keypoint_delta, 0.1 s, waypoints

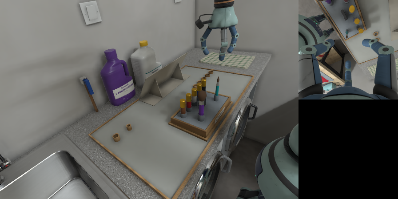R 234 212 585, 0 100 0, 18 0 98, 79, tips 0 -48 146, 41 24 147, -41 24 146. Base. Camera 475, -8 55 83, 99 15 0

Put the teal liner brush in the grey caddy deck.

R498496503501499494502500503t500500500i500500500m500500500 B499500500
